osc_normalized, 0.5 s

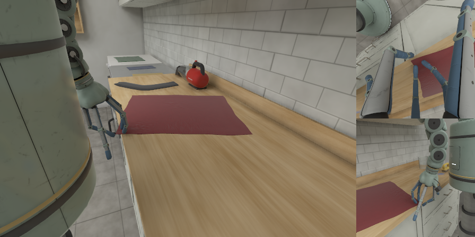R 337 44 905, 28 -23 -93, 71 -60 36, 31, tips 0 -17 191, 136 -44 168, 14 19 192, -14 20 192, -134 -44 170. Camera -98 -367 1261, 82 33 -47, 39 -92 3

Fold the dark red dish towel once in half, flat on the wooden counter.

[0.011, -0.005, 0.033, 0.000, 0.000, 0.000, 0.86, 0.000, 0.052, 0.000, 0.000, 0.000, 0.000, -0.022, -0.030, 0.006, 0.020, -0.025, 0.003, 0.000, 0.000, 0.000]
